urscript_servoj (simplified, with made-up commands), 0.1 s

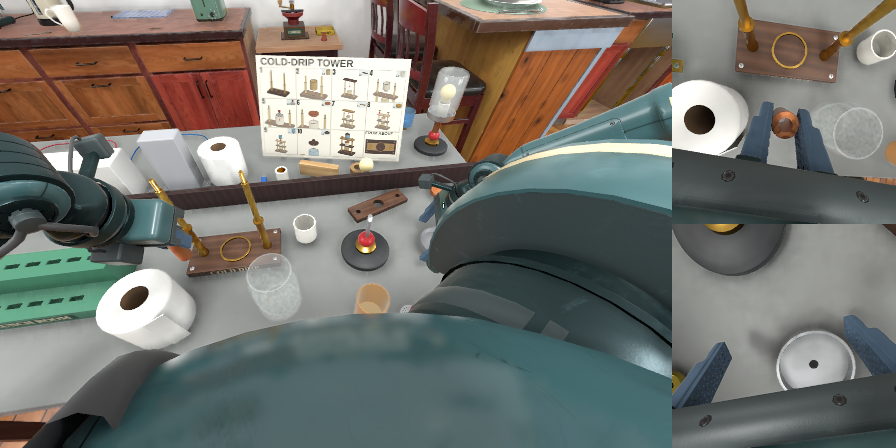R joints 28 113 -76 124 -82 26 -37, 245 -441 59, 22 20 -96, 65 -76 0, 110. L joints 67 22 -61 118 -120 100 46, 424 13 227, 34 -24 -91, -58 -81 0, 22. Torso joints 497. Base. Head -38 50. Camera 91 -45 540, 51 -40 -77, -61 -79 0
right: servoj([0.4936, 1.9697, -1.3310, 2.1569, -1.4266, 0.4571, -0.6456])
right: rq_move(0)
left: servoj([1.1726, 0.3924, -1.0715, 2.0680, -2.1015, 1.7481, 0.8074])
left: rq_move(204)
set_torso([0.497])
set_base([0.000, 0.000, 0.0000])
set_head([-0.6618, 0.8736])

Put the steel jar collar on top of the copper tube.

right: servoj([0.4951, 1.9706, -1.3349, 2.1551, -1.4202, 0.4547, -0.6543])
left: servoj([1.1743, 0.3893, -1.0725, 2.0691, -2.1022, 1.7510, 0.8108])
left: rq_move(218)
set_base([-0.009, -0.020, -0.0018])
set_head([-0.6604, 0.8734])
